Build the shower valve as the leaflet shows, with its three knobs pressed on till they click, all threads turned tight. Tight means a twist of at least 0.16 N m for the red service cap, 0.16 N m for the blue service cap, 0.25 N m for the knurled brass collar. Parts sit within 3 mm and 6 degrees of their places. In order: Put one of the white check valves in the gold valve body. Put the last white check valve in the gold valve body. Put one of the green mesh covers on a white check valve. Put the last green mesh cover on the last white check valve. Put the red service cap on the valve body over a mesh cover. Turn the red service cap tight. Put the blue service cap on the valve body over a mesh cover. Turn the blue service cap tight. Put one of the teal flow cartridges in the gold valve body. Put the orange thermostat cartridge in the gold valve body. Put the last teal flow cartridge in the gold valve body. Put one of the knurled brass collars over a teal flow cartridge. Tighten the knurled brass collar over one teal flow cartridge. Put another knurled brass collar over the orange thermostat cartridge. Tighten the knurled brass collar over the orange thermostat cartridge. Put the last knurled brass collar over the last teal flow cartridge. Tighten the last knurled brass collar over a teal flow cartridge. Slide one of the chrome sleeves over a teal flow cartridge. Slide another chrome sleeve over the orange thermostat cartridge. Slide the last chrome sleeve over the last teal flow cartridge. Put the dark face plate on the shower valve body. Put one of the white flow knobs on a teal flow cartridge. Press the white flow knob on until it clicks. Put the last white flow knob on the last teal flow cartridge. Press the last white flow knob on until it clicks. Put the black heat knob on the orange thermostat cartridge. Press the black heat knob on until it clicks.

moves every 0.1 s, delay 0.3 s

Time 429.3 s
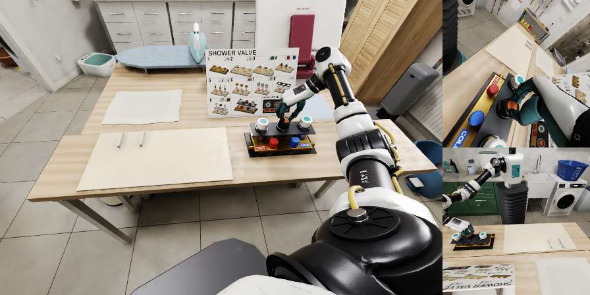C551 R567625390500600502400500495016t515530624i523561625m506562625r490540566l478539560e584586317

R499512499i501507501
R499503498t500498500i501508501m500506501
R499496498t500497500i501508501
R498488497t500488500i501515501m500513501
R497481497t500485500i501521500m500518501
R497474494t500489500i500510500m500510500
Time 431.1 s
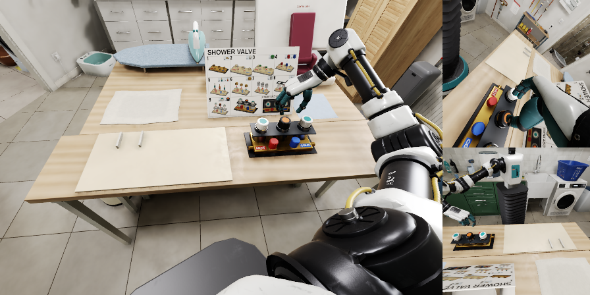C551 R563609380500600500400500495046t515516624i524577625m506577626r490540566l479539560e596576307

hold
hold
hold
hold
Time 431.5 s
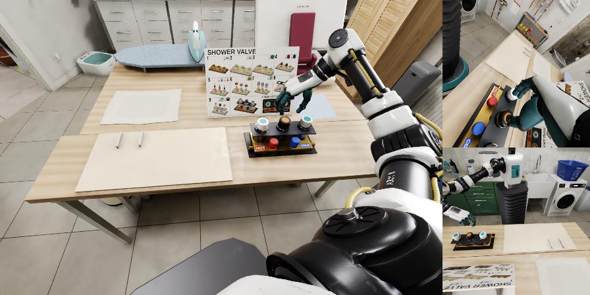C551 R563609380500600500400500495046t515516624i524577625m506577626r490540566l479539560e596576307

hold
hold
hold
hold
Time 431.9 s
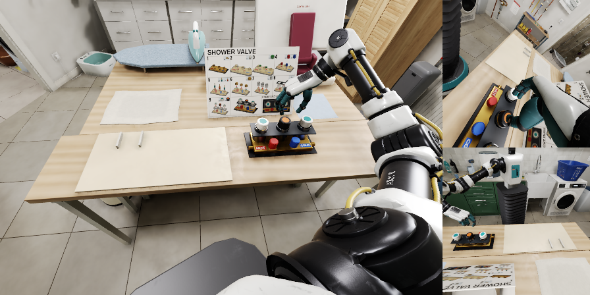C551 R563609380500600500400500495046t515516624i524577625m506577626r490540566l479539560e596576307

done
